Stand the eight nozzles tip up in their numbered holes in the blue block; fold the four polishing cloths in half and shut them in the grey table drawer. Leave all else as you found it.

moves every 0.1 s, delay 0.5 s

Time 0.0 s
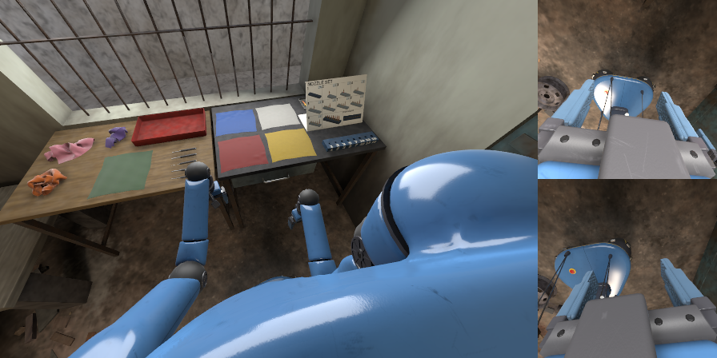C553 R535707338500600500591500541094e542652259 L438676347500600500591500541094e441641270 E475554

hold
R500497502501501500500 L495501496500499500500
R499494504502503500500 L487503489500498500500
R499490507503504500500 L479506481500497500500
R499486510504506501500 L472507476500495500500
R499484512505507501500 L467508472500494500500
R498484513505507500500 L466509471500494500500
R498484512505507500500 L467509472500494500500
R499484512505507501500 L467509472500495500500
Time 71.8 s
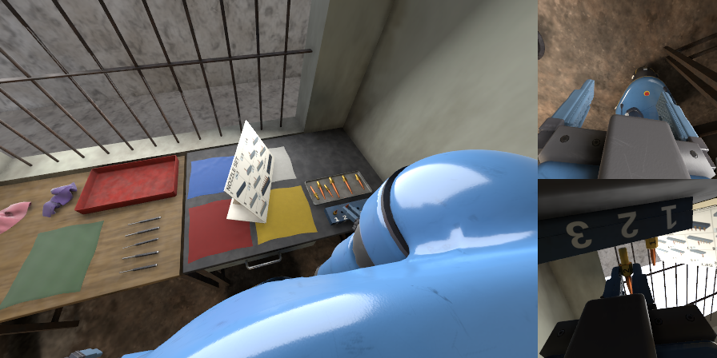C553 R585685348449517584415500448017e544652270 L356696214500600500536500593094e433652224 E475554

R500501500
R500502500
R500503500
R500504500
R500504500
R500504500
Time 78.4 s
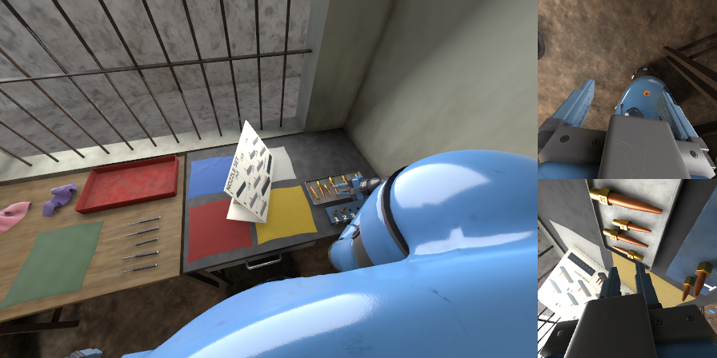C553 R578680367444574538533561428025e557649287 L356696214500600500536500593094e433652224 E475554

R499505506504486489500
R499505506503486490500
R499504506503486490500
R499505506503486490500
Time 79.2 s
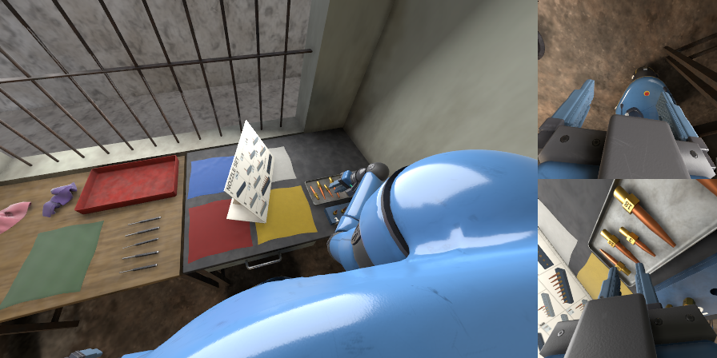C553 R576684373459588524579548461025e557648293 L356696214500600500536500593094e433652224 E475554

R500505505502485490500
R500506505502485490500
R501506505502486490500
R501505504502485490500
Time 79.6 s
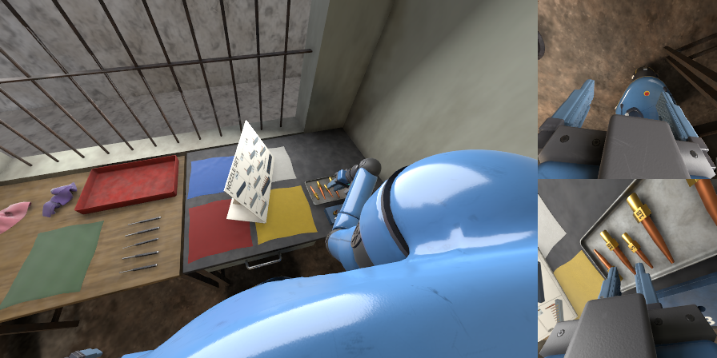C553 R576687375467592521590537479025e556647295 L356696214500600500536500593094e433652224 E475554

R501505504502485490500
R501506503502486491500
R502505502502488492500
R501504501501490494500
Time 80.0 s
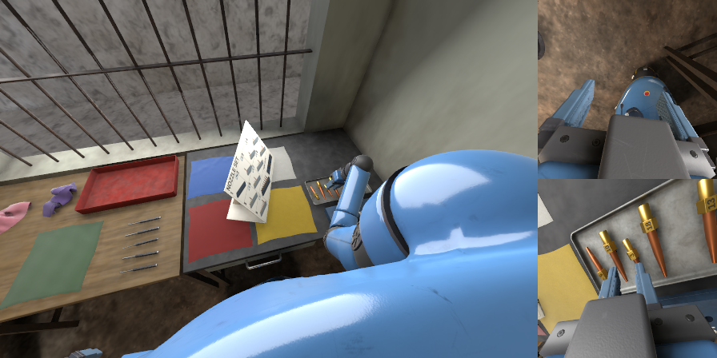C553 R576689378477596517597523502025e555647297 L356696214500600500536500593094e433652224 E475554

R501503501501493496500
R502502500500496497500
R501501500500498498500
hold
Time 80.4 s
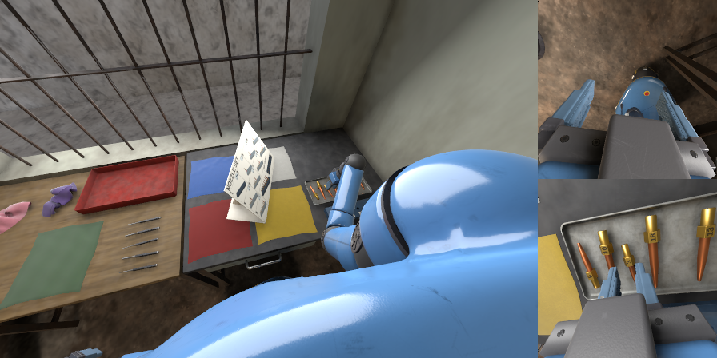C553 R577692380488598516597508525025e553647298 L356696214500600500536500593094e433652224 E475554

hold
hold
R500503499
R499506498
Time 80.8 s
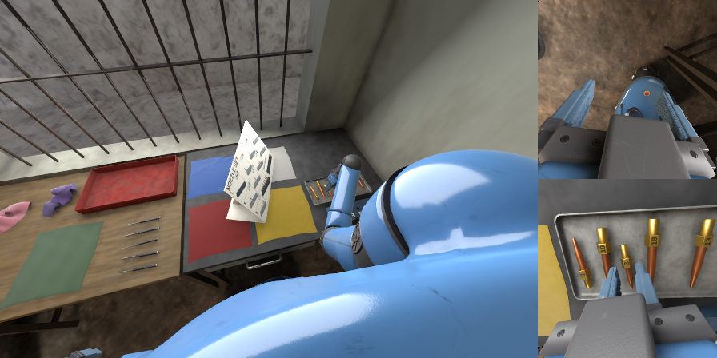C553 R577693380493599516593501536025e552647297 L356696214500600500536500593094e433652224 E475554

R499509499
R500510500
R500510499
R500510499
R500509500
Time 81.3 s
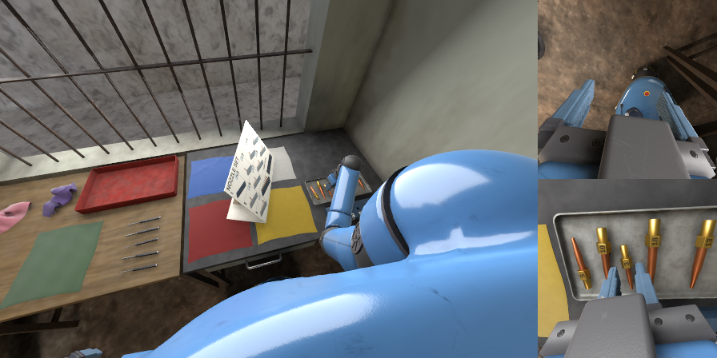C553 R577694380494599516593500536025e552647297 L356696214500600500536500593094e433652224 E475554

R500506500
R500504500
R500503500
hold
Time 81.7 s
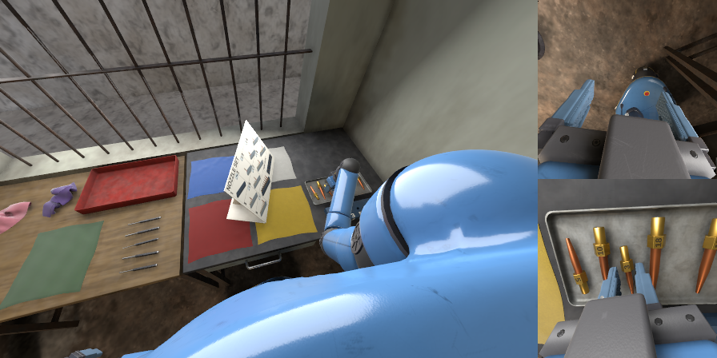C553 R577699380494599516593500536025e551648296 L356696214500600500536500593094e433652224 E475554

R500500500
R500500500500500500475
hold
hold
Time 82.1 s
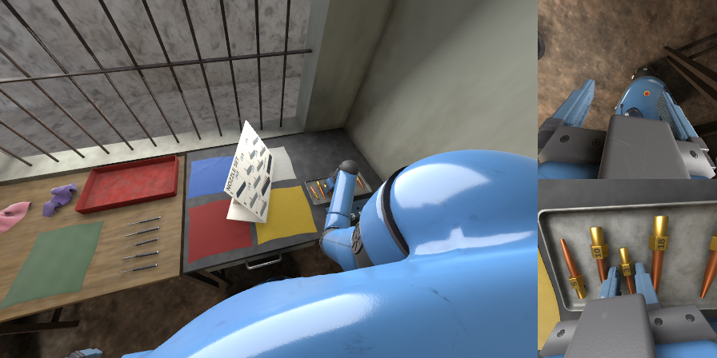C553 R577701380494599516593500536025e551648296 L356696214500600500536500593094e433652224 E475554

hold
hold
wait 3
R500490500500503502500
R500481499500507504500
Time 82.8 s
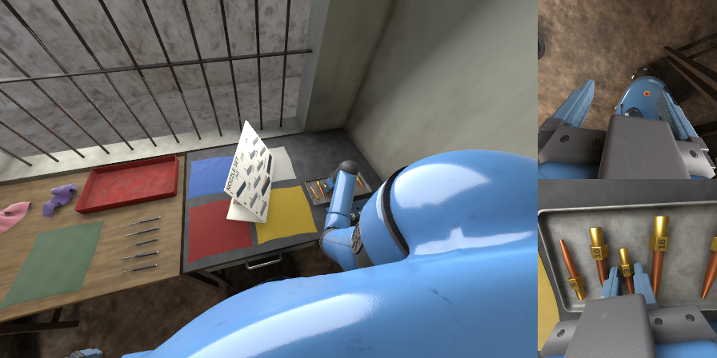C553 R577702380494599516593500536019e551648296 L356696214500600500536500593094e433652224 E475554

R500475498500511507500
R500472498500514509500
R500474498499515509500
R501478497499515509500
R502481496499515509500
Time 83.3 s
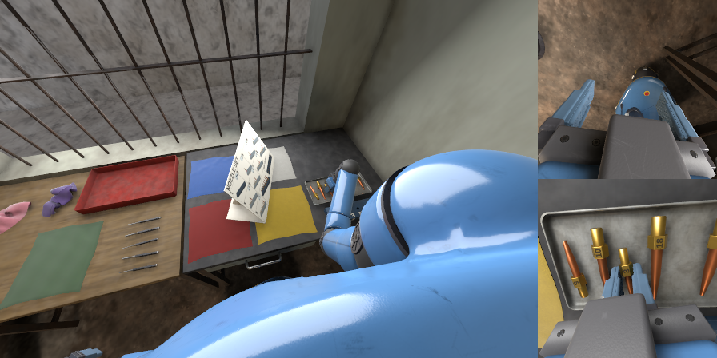C553 R577699380492598516594502533018e552648296 L356696214500600500536500593094e433652224 E475554

R502484495499515510500
R502486495499515510500
R502488495499515509500
R503490495499514509500
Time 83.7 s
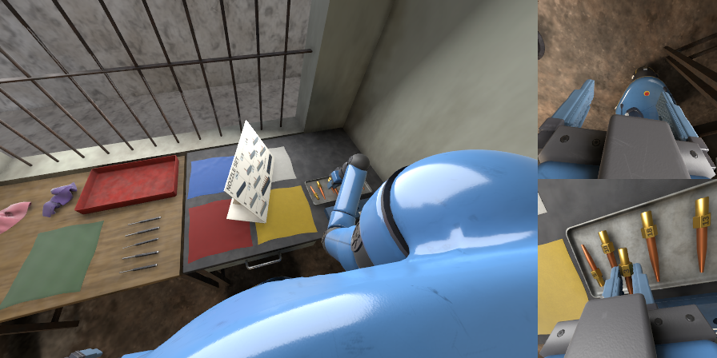C553 R577689379485597518598513515018e553647297 L356696214500600500536500593094e433652224 E475554

R503491494498514510500
R503491494498515510500
R504492495498515510500
R503494494498514510500
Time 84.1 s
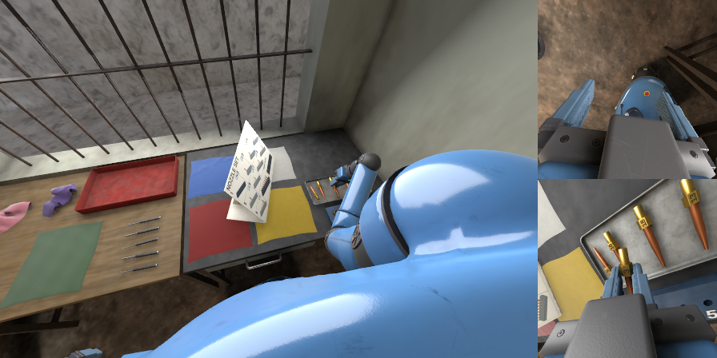C553 R578681377474594522595529489018e555647296 L356696214500600500536500593094e433652224 E475554

R503494494498514510500
R504495494498514510500
R504495494498514510500
R504496494498514511500
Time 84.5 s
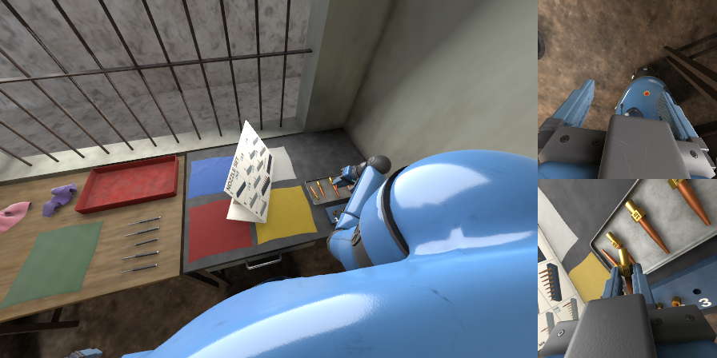C553 R579677374466590527585542468018e557647295 L356696214500600500536500593094e433652224 E475554

R504497494498514511500
R504497494498514511500
R504497494498513511500
R504497494497513511500
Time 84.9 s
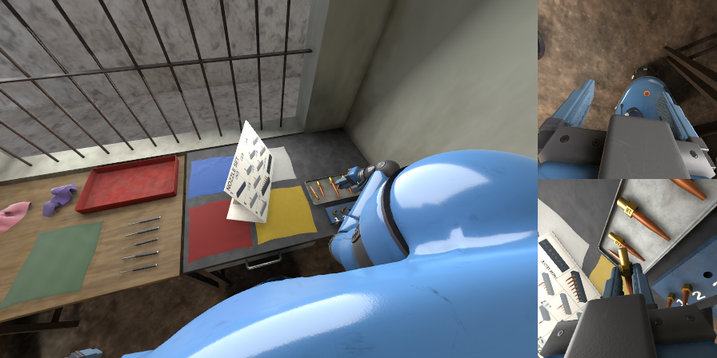C553 R580675372459586531571551452018e558648292 L356696214500600500536500593094e433652224 E475554

R504498494497513511500
R504499494498513511500
R504500494498513511500
R505500493497513512500
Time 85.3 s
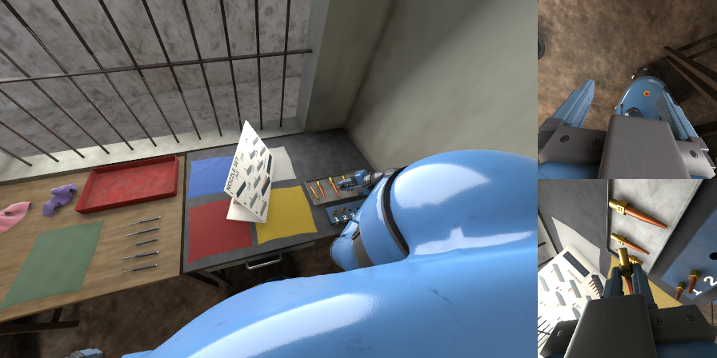C553 R582673369452579539546561435018e559648289 L356696214500600500536500593094e433652224 E475554

R505500493497513512500
R505500494498513512500
R505500494498512512500
R504501493498512513500
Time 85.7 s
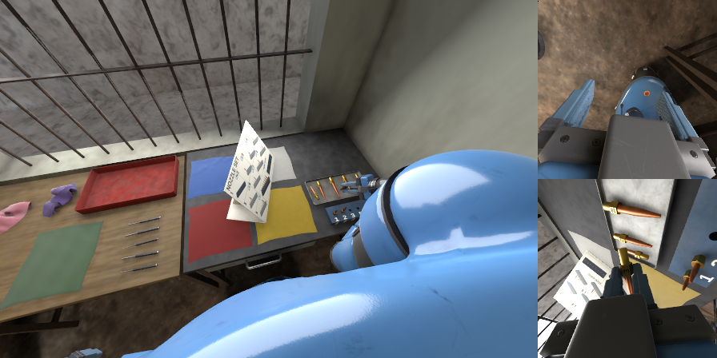C553 R584673366448572547521564426018e558649286 L356696214500600500536500593094e433652224 E475554

R504502493498512513500
R505502494498512513500
R506501494498512513500
R505502493498511513500
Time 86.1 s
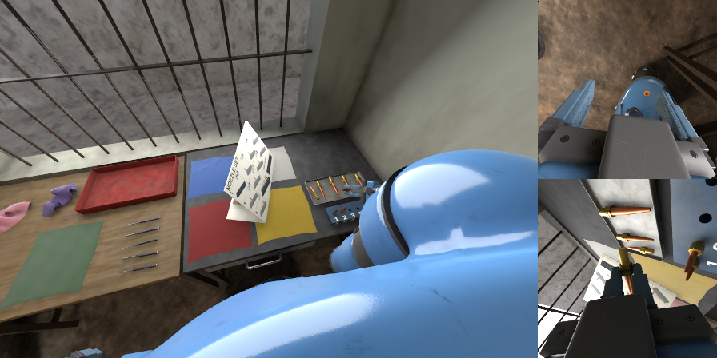C553 R586673363446564555494562422018e557650283 L356696214500600500536500593094e433652224 E475554

R505503493498511513500
R505503494498511513500
R505503494498511514500
R505504493499511514500
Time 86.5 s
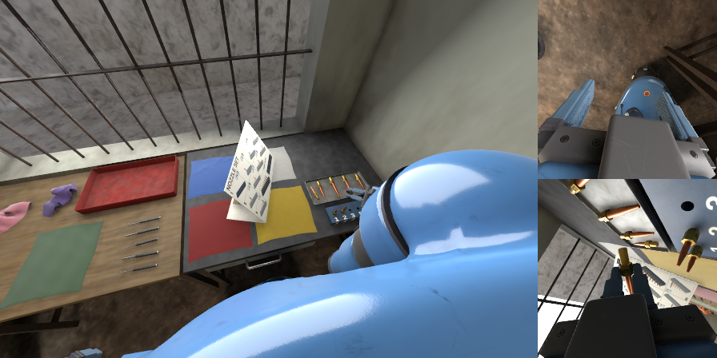C553 R589673361445554563468556424018e555651279 L356696214500600500536500593094e433652224 E475554

R505504493499510514500
R505505494499510514500
R505505494499510514500
R505506493499510515500
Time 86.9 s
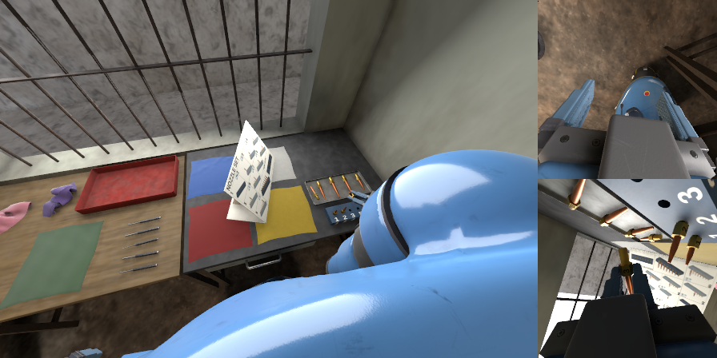C553 R591675358446545571444545430018e553651277 L356696214500600500536500593094e433652224 E475554

R505506493500509515500
R504507494500509515500
R504508494500509515500
R503508495500507512500
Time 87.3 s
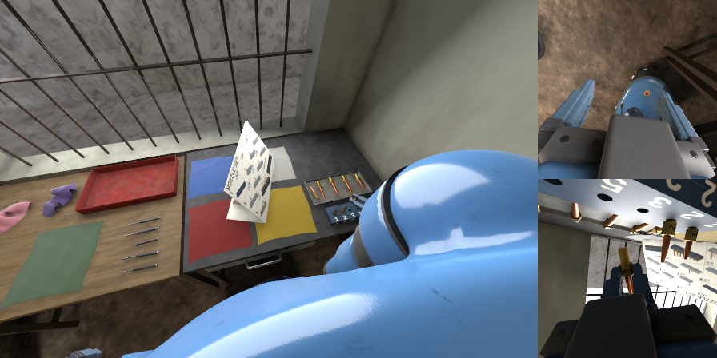C553 R593677355449535578428531438018e551652274 L356696214500600500536500593094e433652224 E475554

R501508496500505509500
R500509497500503505500
R499509498
R499505499
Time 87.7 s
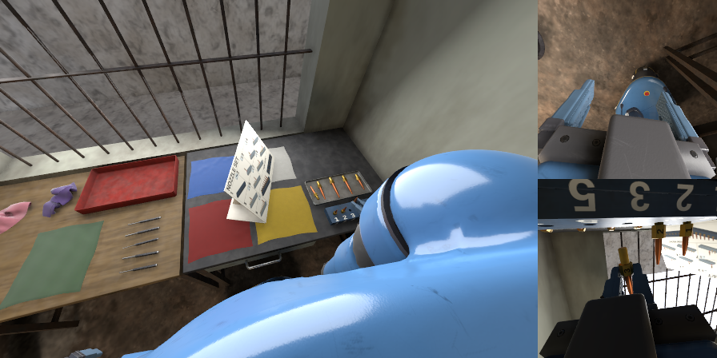C553 R595680352454524585414513450018e549652273 L356696214500600500536500593094e433652224 E475554

R500502500500500500500
R500500500
hold
hold
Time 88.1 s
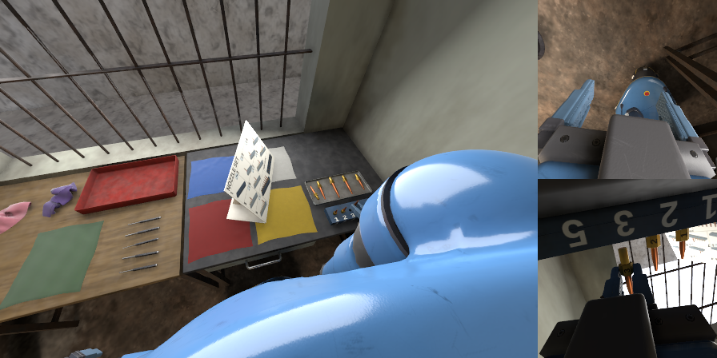C553 R596684350458518589410500457018e548652272 L356696214500600500536500593094e433652224 E475554

R500500500
R500501501
R500502501
R500503500
R500504500
R500504500
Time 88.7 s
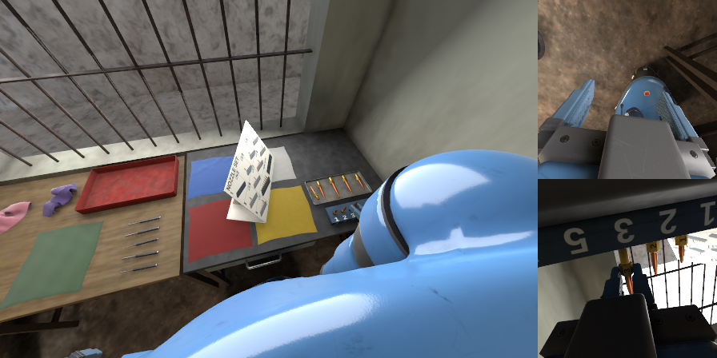C553 R595685350458518589410500457018e548652272 L356696214500600500536500593094e433652224 E475554

R500503500
R500503500
R500504500
R500504500
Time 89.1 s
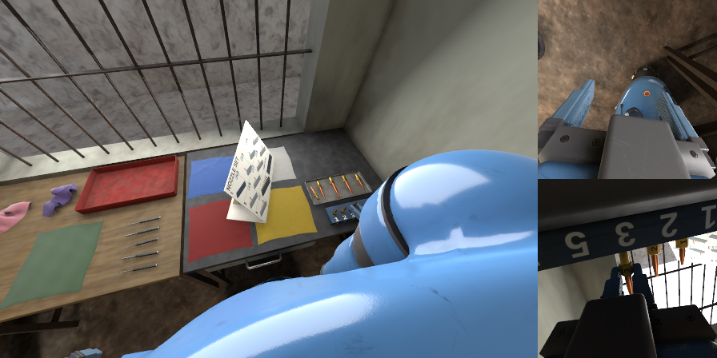C553 R595686350458518589410500457018e548652272 L356696214500600500536500593094e433652224 E475554

R500504499
R500504499
R500504500
R500504500
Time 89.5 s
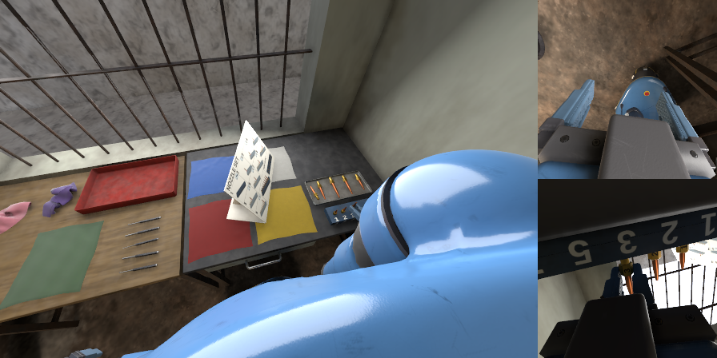C553 R595688350458518589410500457018e549652272 L356696214500600500536500593094e433652224 E475554

R500504500
R500504500
R500505500
R500500500500500500500
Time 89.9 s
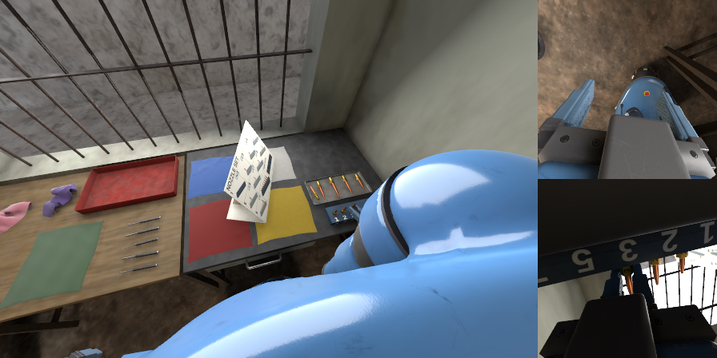C553 R595690350458518589410500457018e549652272 L356696214500600500536500593094e433652224 E475554

R500500500499500500500
hold
hold
R500500500
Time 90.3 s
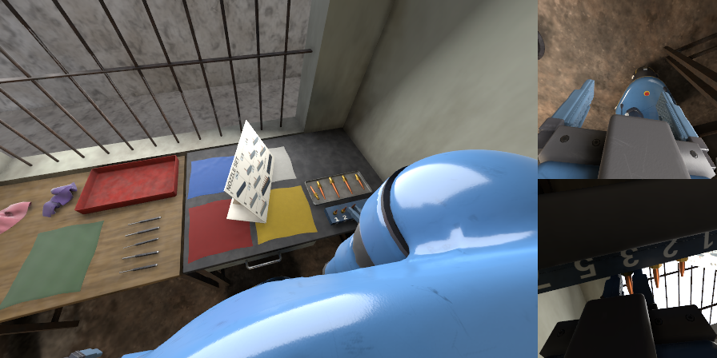C553 R596691350458517589410500457018e550652273 L356696214500600500536500593094e434652225 E475554

hold
R500500500500500500510
R500500500500500500508
hold
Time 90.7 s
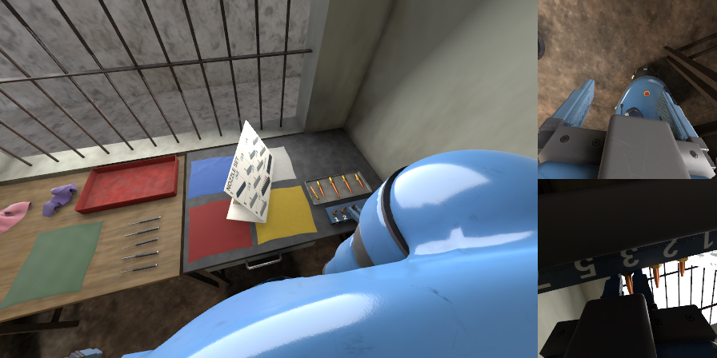C553 R595691350458517589410500457018e550652272 L356696214500600500536500593094e433652224 E475554

hold
R500500500
hold
hold
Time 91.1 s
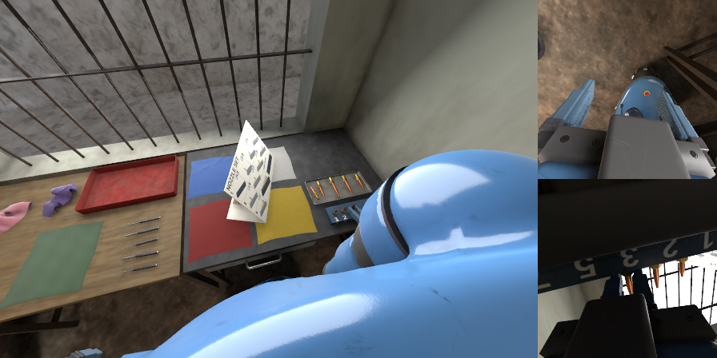C553 R595691350458517589410500457018e550652273 L356696214500600500536500593094e433652224 E475554

hold
hold
hold
R501498498
